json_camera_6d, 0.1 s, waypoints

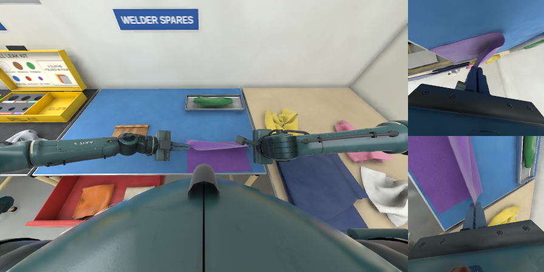R 193 41 546, 0 7 100, 0 -100 7, 2. L -71 46 554, 87 9 48, 0 -98 20, 2. Base. Head 0 52. Camera 1335, 0 -62 -78
{"right": {"position": [0.193, 0.041, 0.546], "rotation": [-1.000, -0.002, -0.005, 0.001, -0.998, 0.067], "gripper": 0.002}, "left": {"position": [-0.071, 0.046, 0.554], "rotation": [-0.485, 0.175, 0.857, -0.004, -0.980, 0.198], "gripper": 0.002}, "base": [0.000, 0.000, 0.000], "head": [-0.001, 0.902]}

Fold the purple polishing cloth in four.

{"right": {"position": [0.193, 0.053, 0.545], "rotation": [-1.000, 0.002, 0.001, -0.002, -0.992, 0.123], "gripper": 0.000}, "left": {"position": [-0.071, 0.058, 0.551], "rotation": [-0.491, 0.166, 0.855, -0.004, -0.982, 0.189], "gripper": 0.003}, "base": [0.000, 0.000, 0.000], "head": [0.008, 0.898]}
